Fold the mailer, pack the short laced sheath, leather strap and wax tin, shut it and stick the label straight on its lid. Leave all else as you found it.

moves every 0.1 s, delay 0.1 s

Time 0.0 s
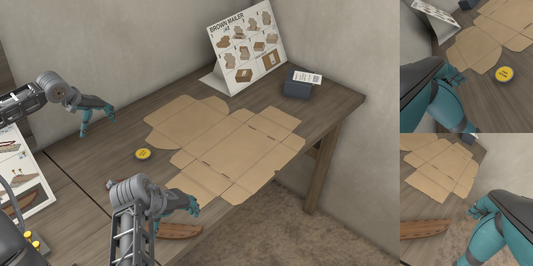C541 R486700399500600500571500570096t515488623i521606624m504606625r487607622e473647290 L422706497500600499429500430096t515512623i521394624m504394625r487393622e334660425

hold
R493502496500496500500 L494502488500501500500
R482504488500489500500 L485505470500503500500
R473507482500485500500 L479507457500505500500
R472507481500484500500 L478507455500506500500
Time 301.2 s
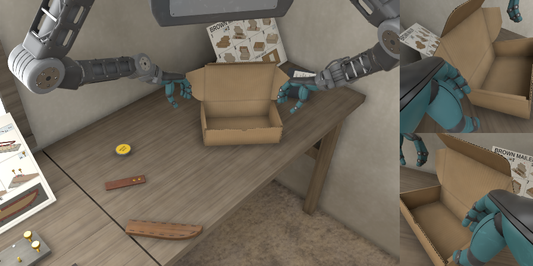C541 R578701522465593490442487581043t515518624i521576625m504576625r487577622e618596447 L488702531530595495436517425043t515482624i521424625m504424626r488424621e405623453

R450508506506485489500t500501500r500499500e503517515 L481503528494479488500
R448509507506484489500i500499500m500499500e484527508 L488504526495480489500
R448511509507484488500e465534500 L494503524495482490500
R449514512507484487500e455538500 L501501520495484491500
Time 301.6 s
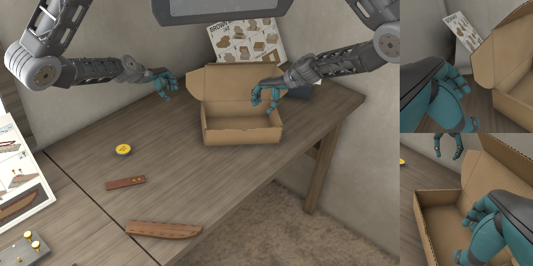C541 R557704524483598493424491565043t515518624i521576625m504576625r487576622e617604452 L480703543548588499466518408043t515482624i521424625m504424626r488424621e405623455

R453515514506484488500 L506499515496486492500
R470510510504489492500 L505499508498491495500
hold
R500501499
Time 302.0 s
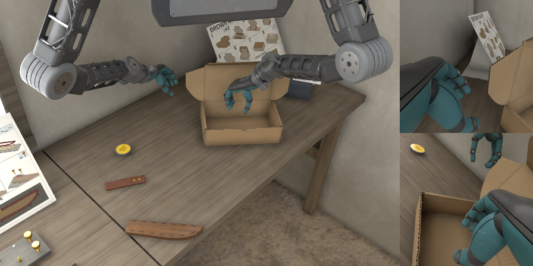C541 R538710530499600500412500547042t515518624i521575625m504575625r487576622e600618453 L481702550557582505487515402043t515482624i521424625m504424626r488424621e413628452

hold
hold
hold
R501500500 L501500500
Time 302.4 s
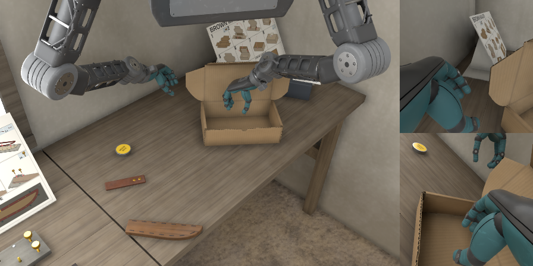C541 R538710529500600500411500547042t515518624i521575625m504575625r487576622e600618453 L481702550557582505487515402043t515482624i521424625m504424626r488424621e414628452

hold
R501500500
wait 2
R498518507500492500500 L505503502
R495536513500484500500 L511506504500501500500
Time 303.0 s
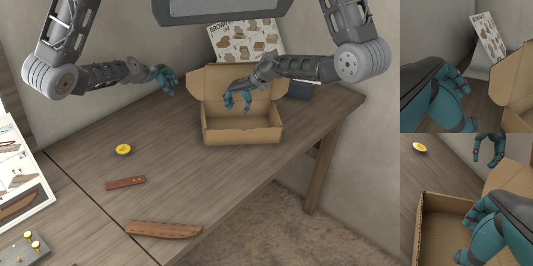C541 R538711529500600500411500545042t515518624i521575625m504575625r487576622e600618453 L481702550557582505487515402043t515482624i521424625m504424626r488424621e414628452

R496541518501481500500e514526553 L515507506
R497539517500482500500e509522552 L514507503499501500500
R499534518500485500500e502519547 L517508500
R499527519500488500500 L517507500
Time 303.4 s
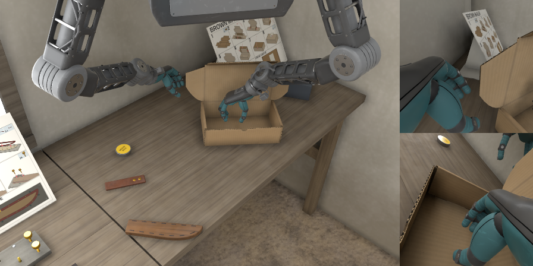C541 R537728537500600500402500520042t515518624i521575625m504575625r487576622e605628473 L488706551557582504485514402043t515482624i521424625m504424626r488424621e418631454

R500519512500493500500 L514504498
R499513503 L509503497
R499511498 L506502497
R500509500 L505501498
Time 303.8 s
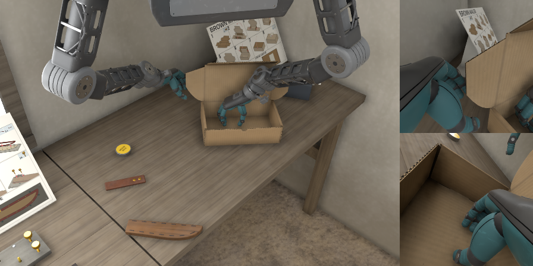C541 R536736541500600500401500511042t515518624i521575625m504575625r487576622e603633485 L493707551557582504485514402043t515482624i521424625m504424626r488424621e424633454

R501507500m500501500 L503500499
R501507500t499501500i499501500
R501507500500500500500
Rm500502500
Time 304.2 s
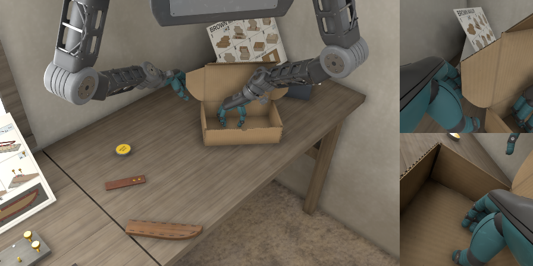C541 R536736541500600500401500511042t516517624i522574625m504574625r487576622e602633485 L494708550558582504486514402043t515482624i521424625m504424626r488424621e425633453

Ri499502501m500502501
Rt498502501m500502501 L499500500
Ri498502501m500502501
Rt497503500 L500500495501500500500
Ri499503500m500502501 L500501486502500500500
Ri499503500 L501502479503500500500
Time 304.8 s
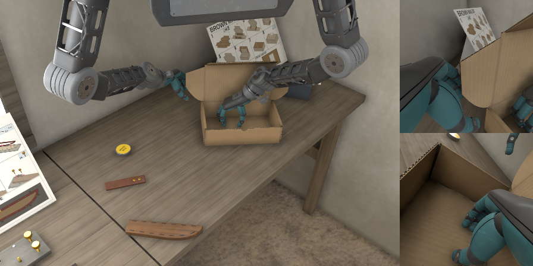C541 R536736541500600500401500511042t516518625i521574625m504575625r487576622e602633485 L495708550558582504486515402043t515482624i521424625m504424626r488424621e425633453

L503502477503500500500
Rt496503500m500502501 L506502477502500501500
L510502479
Ri500503501 L510502484i500504500
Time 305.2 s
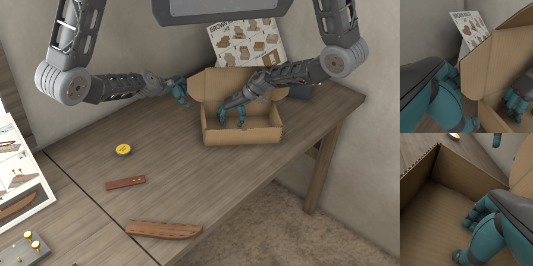C541 R536736541500600500401500511042t516518625i520575625m504575625r487576622e602633485 L496708541557582508486519403045t515482624i521421625m504424626r488424621e422630448

hold
Rm500503501 L502500498i500505500
Rt495504499
Ri501503500
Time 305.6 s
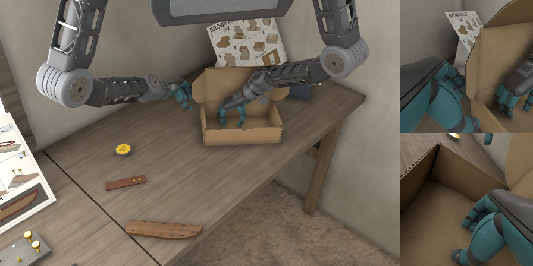C541 R536736541500600500401500511042t516518625i520575626m504575625r487576622e602633485 L498709537557582508486519403044t515483624i521422626m504424626r488424621e424629445

Li500504500
L502501497i501505499
Rt495503500 L508501494
L514501491
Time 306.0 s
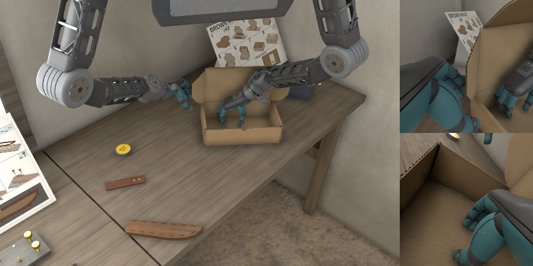C541 R536736541500600500401500511042t516519624i521575625m504575625r487576622e602633485 L498709537557582508486519403044t515483624i520423626m504424626r488424621e424629445

L517500492
Rm499502501 L517500495499500499500
Rt494503500i501502501 L516499498498500499500
L513498500498501500500i501502500
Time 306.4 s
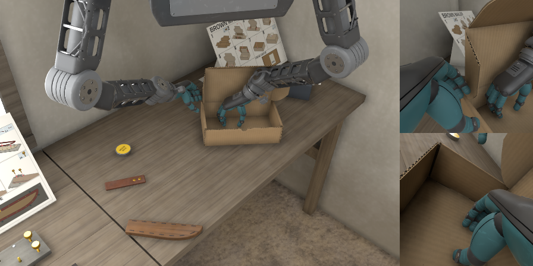C541 R536736541500600500401500511042t516519624i521575625m504575625r487576622e602633485 L505709534557582508486519403043t515483624i521426625m504424626r488424621e430630442

Li501500501
Rt494503499 L497499502499500500500
L483499505499500500500i500498501
L473497507499500500500i500497500
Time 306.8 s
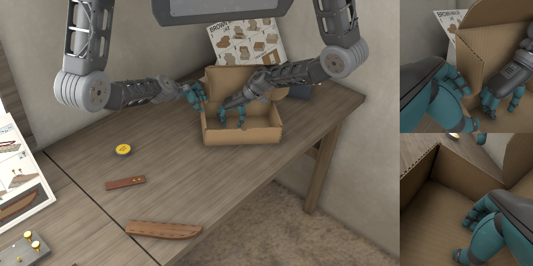C541 R536736541500600500401500512042t516519625i521575626m504576625r487576622e602633485 L507708534557582506486517402042t515483624i522428625m504424626r488424621e435630441

Rt496501499 L468492506i500497500
L468487502i500497500e473490499
L466482499e472486495
L471482498i500499500
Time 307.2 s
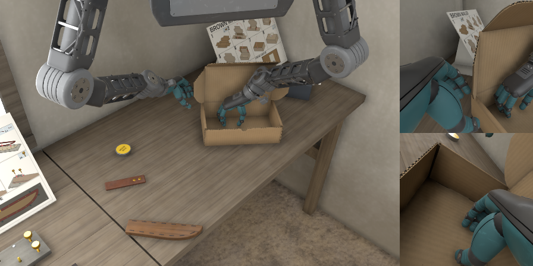C541 R536736541499600500401499511040t513520624i521575626m504575625r487576622e602633485 L495705536557582505486516402043t515483624i521424626m504424626r488424621e424627442

Rt499500500i500503500 L484490499
Rt499500501m500502501 L496497500
Rt500500501
hold
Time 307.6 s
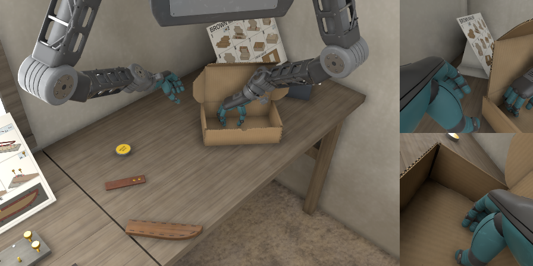C541 R536736541499600500401499511040t513520624i521575625m504575625r487576622e602633485 L487700535557582505486516402044t515483624i521424626m504424626r488424621e417623440

R501505499
R501499500t501499500
R501492497500503501500t501498500i499502500
R501486486500510500500t502498500i499499500
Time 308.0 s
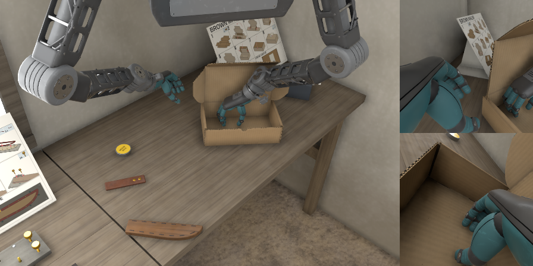C541 R536736541500600500401500511042t513520624i521577625m504576626r487576622e603633485 L487700535557582505486516402044t515483624i521424626m504424626r488424621e417623440

R502478478500514499500i500498500m500499499
R501466480500514500500t501500500m500498499
R501458487500513500500
R500460489500514500500
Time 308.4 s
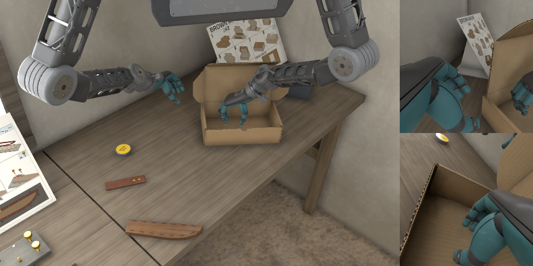C541 R537726534500600500404500528043t515518624i521576625m504576625r487576622e604627471 L487700535557582505486516402044t515483624i521424626m504424626r488424621e417623440

R501464485500514500500
R502465477500510500500e493471460
R502470476500505499500e499473469
R501484487e500485484
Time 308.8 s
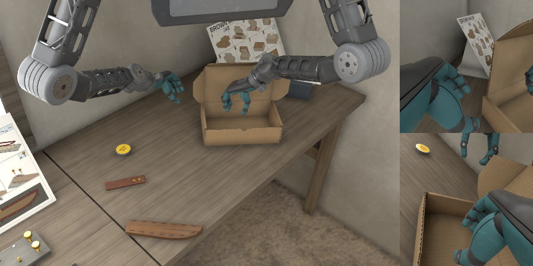C541 R537709527499600500411499545042t515518624i521576625m504575625r487576622e600616452 L487700535557582505486516402044t515483624i521424626m504424626r488424621e417623440

R500496497
hold
hold
hold
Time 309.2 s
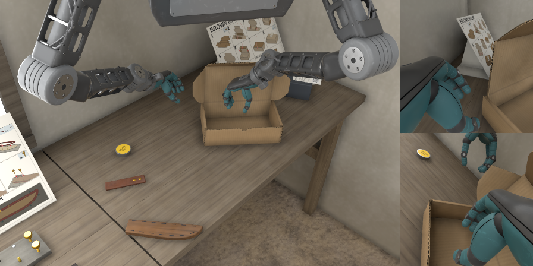C541 R538705524500600500412500547042t515518624i521576625m504575625r487576622e600612448 L487700535557582505486516402044t515483624i521424626m504424626r488424621e417623440

hold
R499501500
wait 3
B499501501
B496507503
B490516508
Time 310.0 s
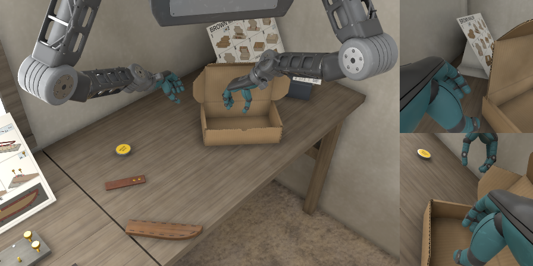C541 R537705524500600500411500546042t515518624i521576625m504575625r487576622e600613448 L487700535557582505486516402044t515483624i521424626m504424626r488424621e417623440

B484525513
B479533517
B475540520
B472547524
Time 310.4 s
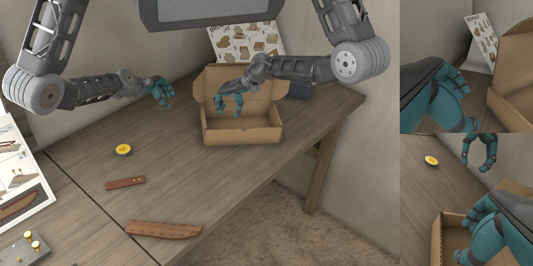C541 R528705517500600500410500543042t515518624i521576625m504575625r487576622e593613443 L477700526557582507489516402044t515483624i521423626m504424626r488424621e410623429

B470553527
B469557528
B469559528
B470559528
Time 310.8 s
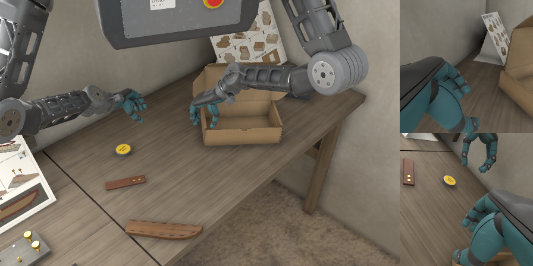C541 R505705500500600500407500536042t515518624i521576625m504575625r487576622e576613432 L454700506556582511497516401044t515483624i521423626m504424626r488424621e395623403

B473558528
R500500500 B476555526
B479550524
B483543521
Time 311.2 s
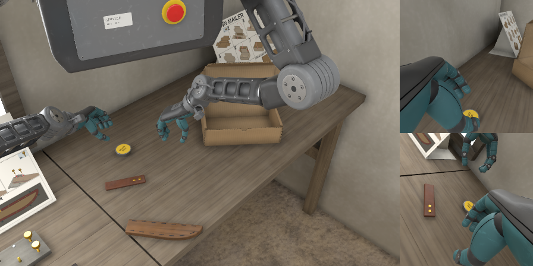C541 R481705482500600500404500528042t515518624i521576625m504575625r487576622e558613420 L429700483555582516505516401044t515483624i521423626m504424626r488424621e379623376

B486536517
B490527512
B494518508
hold
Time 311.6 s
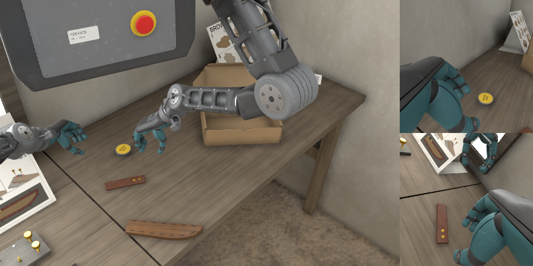C541 R466705470500600500403500523042t515518624i521576625m504575625r487576622e546613413 L414700468554582519511516402044t515483624i521423626m504424626r488424621e370623359

hold
hold
hold
hold
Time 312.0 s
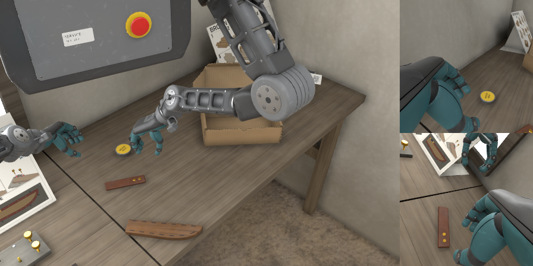C541 R465705469500600500403500523042t515518624i521576625m504575625r487576622e545613412 L413700468554582519511516402044t515483624i521423626m504424626r488424621e369623358

hold
hold
hold
R497499499500501501500
R491497499500501504500
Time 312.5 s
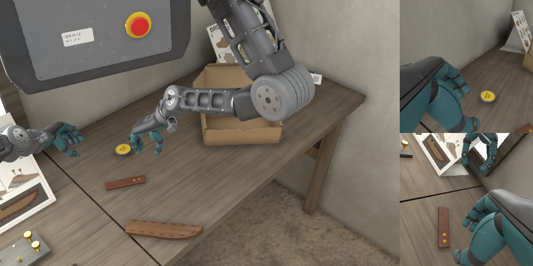C541 R465705469500600500403500523042t515518624i521576625m504575625r487576622e545613412 L413700468554582519511516402044t515483624i521423626m504424626r488424621e369623358

R484495498501502507500e502501502
R480494497501504509500e502501503
R475491495500506511500e502501503
R471488495501508514500e502501503
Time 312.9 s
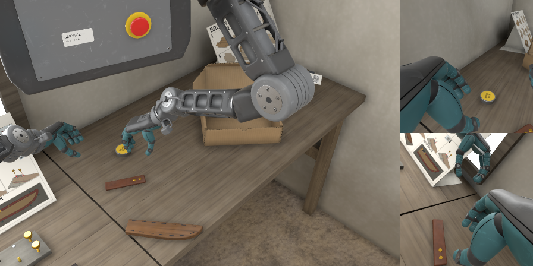C541 R457703468489599501404489527042t515518624i521576625m504575625r487576622e545613412 L413700467554582519511516402044t515483624i521423626m504424626r488424621e369623358

R468485494500509516500e502501504
R468483493499511516500e503501505
R470482494499513516500e503502505
R473482493498515517500e504502505
